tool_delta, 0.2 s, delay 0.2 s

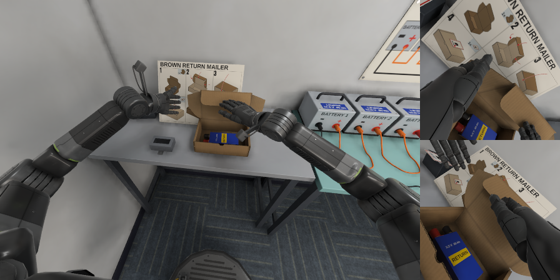R 91 424 472, -19 91 36, -44 -41 80, 29, tips 55 104 74, 27 143 97, 4 153 102, -18 146 97, -40 123 86. L -82 341 528, 92 26 29, 38 -48 -79, 29, tips 58 -102 75, 26 -142 99, 4 -152 104, -17 -143 100, -39 -120 89. Base. Camera 562, 0 73 68, 100 0 0

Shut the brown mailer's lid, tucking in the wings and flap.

R512460469501502503499t500500500i500500500m500500500r500496504l500500500 L500500500500500500498t498499499i500500499m500498498r500496496l500499498 B500500500
